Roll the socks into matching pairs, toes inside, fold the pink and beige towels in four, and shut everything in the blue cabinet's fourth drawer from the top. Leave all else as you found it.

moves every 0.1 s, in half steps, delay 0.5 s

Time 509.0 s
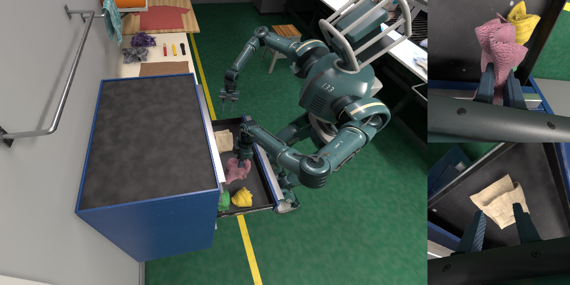C552 R530727488496596473599500484040e574645559 L539716386493598481518483403013e583641335

hold
hold
hold
hold
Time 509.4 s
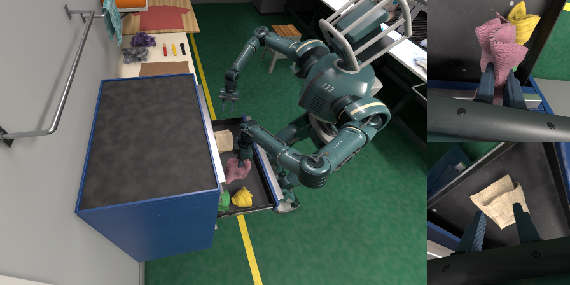C552 R530727488496596473599500484040e574645559 L539715386493598481518483403013e583641335

L503510505498500500500
L506522509
L504526509496498499500
L503524507
L503524505496500499500e492506511
L501526504494500499500e489502514
L501526504494500499500e489506516
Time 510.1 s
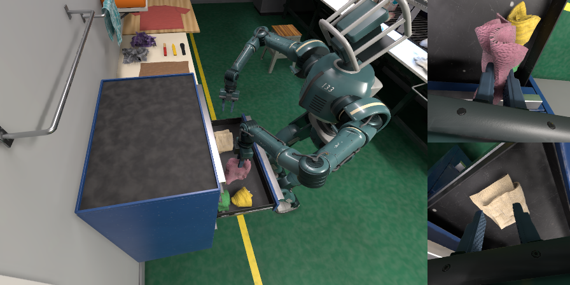C552 R530727488496596473599500484040e574645559 L539716386493598481517482403013e582641336

L501524506494500499500e491514515
L499524506494500501500e488516520
L500524510492500498500
L499522514490500498500
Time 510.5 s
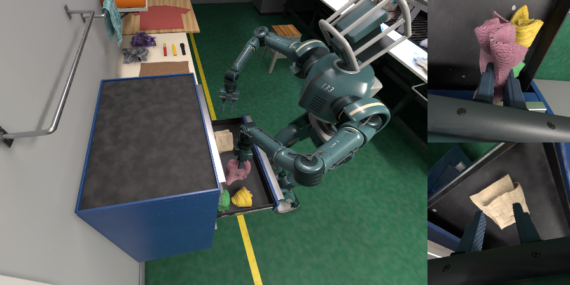C552 R530727488496596473599500484040e574646559 L540723388494597478517479404013e581644338

L499522518490500498500
L496522520490500498500
L496522522490500498500
L496522522490500498500
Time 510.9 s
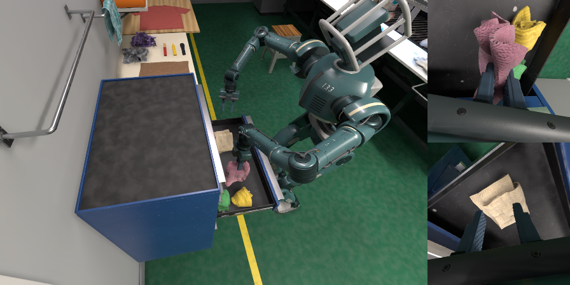C552 R530727488496596473599500484040e574645559 L540728389494596473517475405013e578646342

L498522520492500498500
L496522522492500500500
L496522522492500500500
L495524524492500498500
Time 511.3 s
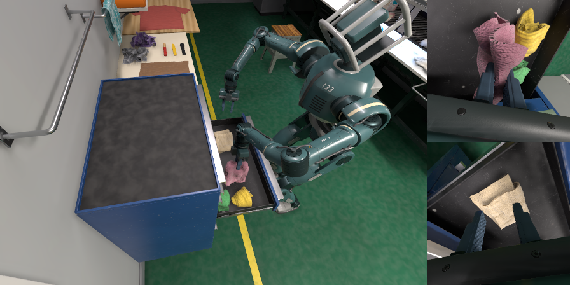C552 R530727488496596473599500484040e574646559 L539733393496594466517468407013e574650349

L495524524492500498500
L497524524492500498500
L496522522492500498500
L497514514494500499500
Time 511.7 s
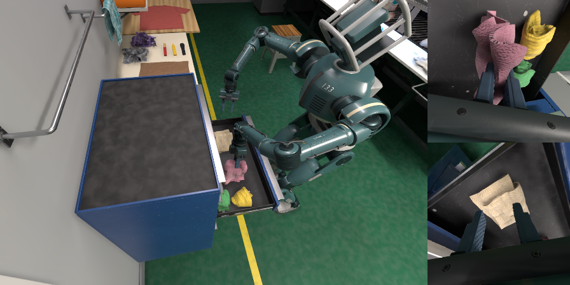C552 R530727488496596473599500484040e574646559 L539738398496592460516461409013e571653358

hold
hold
hold
hold
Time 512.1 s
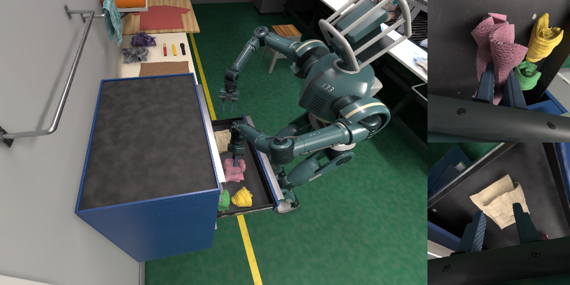C552 R530727488496596473599500484040e574646559 L538743403497589455516456412013e569658367

L498504510498500500500
L496508520
L497510524496500499500
L497510524496500499500
L496512522496498499500
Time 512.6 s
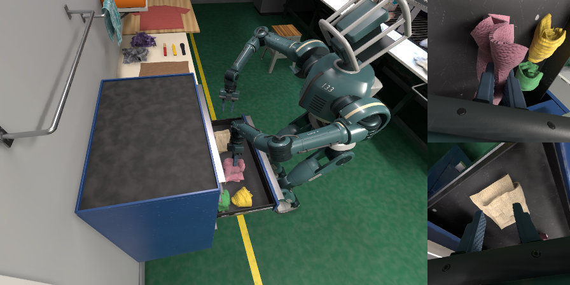C552 R530727488496596473599500484040e574646559 L538744404498589454516454412013e569660370

L496512522
L496514522496500499500e501508537
L496514522
L496514522496500499500
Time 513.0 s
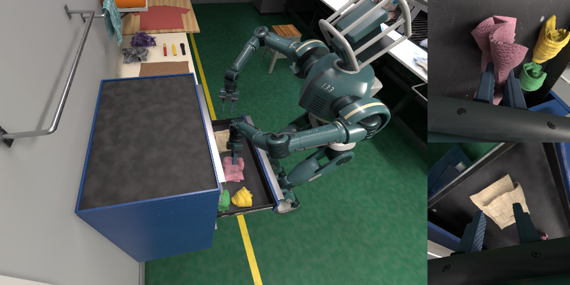C552 R530727488496596473599500484040e574646559 L537746408498588452516453413013e569661375

L496514520
L496516520498500500500
L496516520
L496516520498500500500
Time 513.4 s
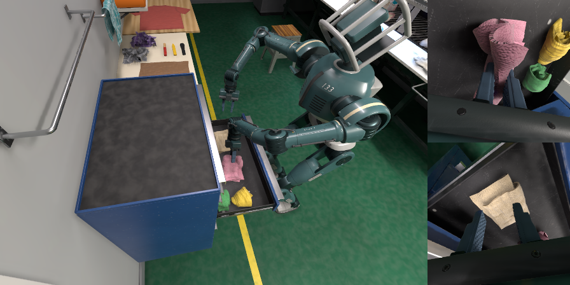C552 R530727488496596473599500484040e574645559 L536748412499587450516451414013e569664382

L496516520496500499500
L499516518
L497512516
L497512514
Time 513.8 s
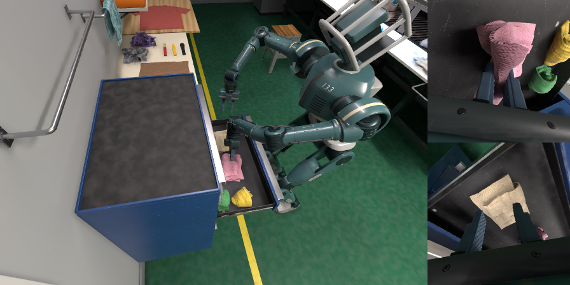C552 R530727488496596473599500484040e574645559 L535752417500586448516449416013e570667390

L497512514
L497512514
L498510512
hold
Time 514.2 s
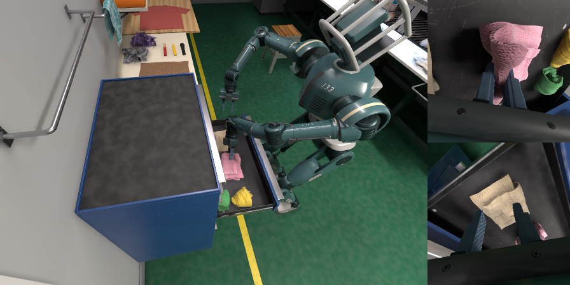C552 R530727488496596473599500484040e574645559 L534755421500585447516447416013e572671397

hold
hold
L500500500
L500502500502500500538
